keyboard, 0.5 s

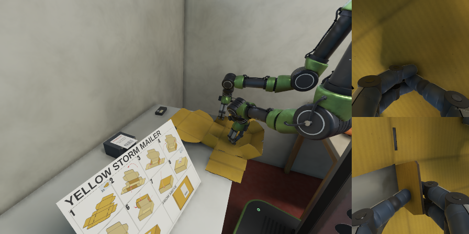R 293 511 934, -20 93 -31, -38 -37 -85, 0, tips 0 -7 144, 12 8 147, -12 7 146. L 321 564 747, -15 99 3, 89 12 43, 0, tips 0 2 142, 12 0 145, -12 -1 143. Base. Camera 582, 0 48 88, 100 0 0

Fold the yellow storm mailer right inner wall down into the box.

R> d33 f11 s16 i6 j13 index 0 -3 -1 L> index 0 -1 0
